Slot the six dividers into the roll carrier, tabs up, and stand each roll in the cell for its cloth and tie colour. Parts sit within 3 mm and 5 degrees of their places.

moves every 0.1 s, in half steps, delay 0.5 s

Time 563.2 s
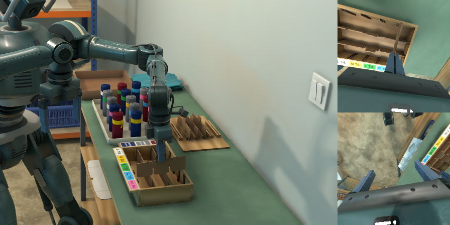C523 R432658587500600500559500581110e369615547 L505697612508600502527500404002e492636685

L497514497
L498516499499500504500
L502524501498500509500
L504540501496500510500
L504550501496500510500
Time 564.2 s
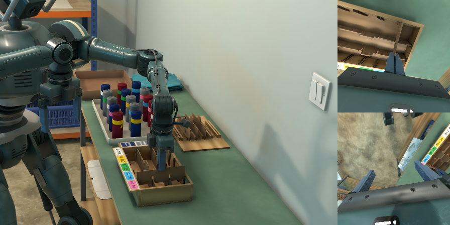C523 R432658587500600500559500581110e369615547 L505710612500600501528501404002e492643685

hold
hold
L500500500500500500516
hold
hold
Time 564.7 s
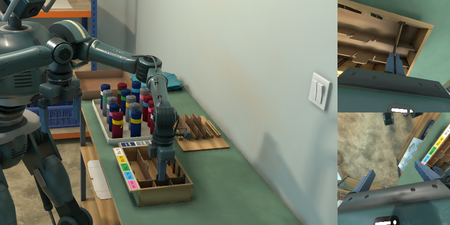C523 R432658587500600500559500581110e369615547 L506715612500600500528500404002e491647684

hold
hold
hold
hold
hold
L500488500
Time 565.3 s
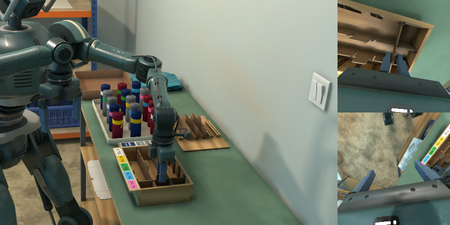C523 R432658587500600500559500581110e369615547 L506715612500600500528500404018e491647684

L500472500500498500500
L503446505499490502500e508466512
L502420515499476502500
L507412538500466500500
L513428564500462500500
L520456589502462501500
L521482603502462501500
L522496609502460501500e512494606
L523500608500460500500e500492606
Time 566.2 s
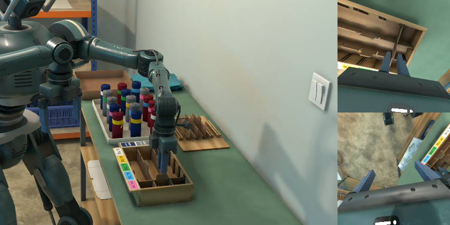C523 R432658587500600500559500581110e369614547 L506700616500600500542500409018e494639690

L525500609500462500500
L523502610502462501500
L523500608500462503500
L522502609500462500500
L523502610500462500500
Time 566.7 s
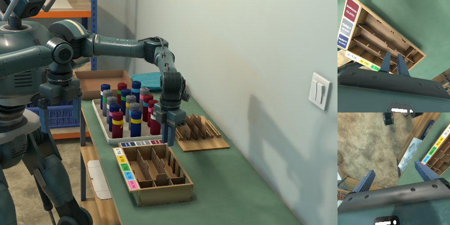C523 R432658587500600500559500581110e369615547 L511694639500600500569500427018e497635716

L523502610502462501500
L523502610502462501500
L523504608500460500500
L523506608500460500500
L523508610502462501500
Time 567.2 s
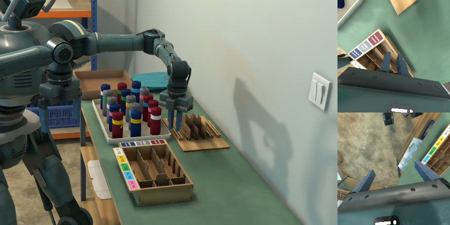C523 R432658587500600500559500581110e369615547 L517694671500600499591499459018e491636742

L523512610502462501500
L523516608500462500500
L522524599501464498500
L519536585501466498500
L513538561500474500500
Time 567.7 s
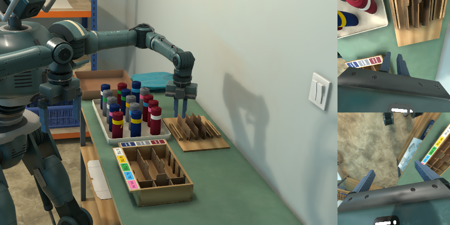C523 R432658587500600500559500581110e369615547 L522695697500600499599500490018e479637761

L506532532500486500500
L502524510500494500500
L500514500
L500508497
hold
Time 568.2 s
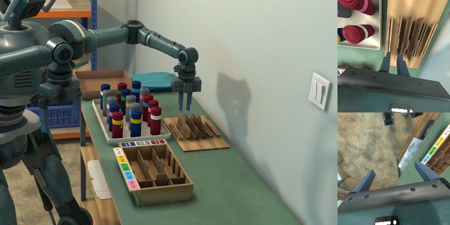C523 R432658587500600500559500581110e369615547 L527701723500600500597500523018e470637771

hold
hold
L500512500502500501500
L501526498
L501536498
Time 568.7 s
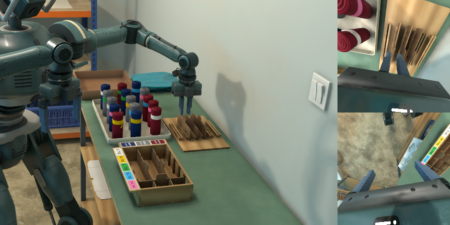C523 R432658587500600500559500581110e369615547 L528706725500600500596500527018e470637771

L500536500
L500526500
L500514500
hold
hold
L500500500500500500482
